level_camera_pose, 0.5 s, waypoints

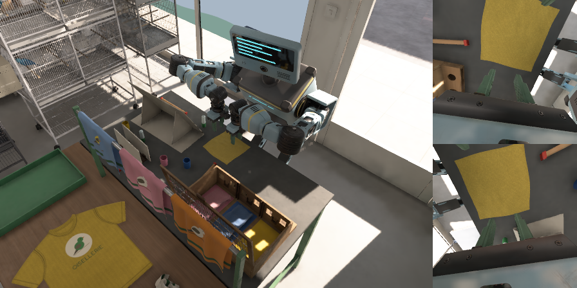R 13 1121 1219, 0 100 0, -72 0 -70, 41. L 107 1121 1123, 0 100 0, 70 0 71, 42. Base. Camera 1242, 0 72 70, 100 0 0
R503780555500600500428500430041 L527780531500600500570500571042 B500500500

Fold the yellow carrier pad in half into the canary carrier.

R504807557500600500428500430041 L527807534500600500570500572042
